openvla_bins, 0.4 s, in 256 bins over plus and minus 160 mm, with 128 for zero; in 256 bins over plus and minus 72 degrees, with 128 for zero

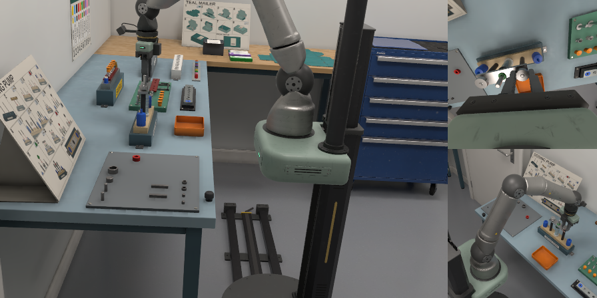R -256 -239 1698, -7 93 37, 10 -36 93, 27. Base. Camera 598, 7 -93 -37

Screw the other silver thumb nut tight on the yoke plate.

128 128 128 121 212 162 0 128 128 128
